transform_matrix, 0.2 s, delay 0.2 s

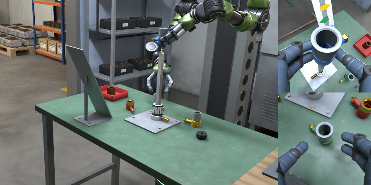R 375 -92 77, 59 37 -71, 54 -84 0, 55, tips 0 -37 145, 12 35 146, -12 36 146. L 525 37 357, 58 -51 -64, -66 -75 0, 31, tips 0 24 145, 12 -24 147, -12 -25 146. Base. Camera 1545 848 563, -70 -64 -32, -69 73 5
right matrix: 0.600 0.537 0.593 0.375 0.386 -0.844 0.374 -0.092 0.701 0.005 -0.713 0.077; gripper: 0.055; thumb: 0.000 -0.037 0.145; index: 0.012 0.035 0.146; middle: -0.012 0.036 0.146
left matrix: 0.481 -0.660 0.577 0.525 -0.422 -0.751 -0.507 0.037 0.768 0.000 -0.640 0.357; gripper: 0.031; thumb: 0.000 0.024 0.145; index: 0.012 -0.024 0.147; middle: -0.012 -0.025 0.146
base: 0.000 0.000 0.000

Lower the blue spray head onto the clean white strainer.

right matrix: 0.600 0.547 0.583 0.370 0.393 -0.837 0.380 -0.098 0.696 0.001 -0.718 0.070; thumb: 0.000 -0.037 0.146; index: 0.012 0.036 0.146
left matrix: 0.481 -0.660 0.577 0.525 -0.422 -0.751 -0.508 0.037 0.769 0.000 -0.640 0.357; gripper: 0.017; thumb: 0.000 0.011 0.141; index: 0.012 -0.015 0.144; middle: -0.012 -0.013 0.143
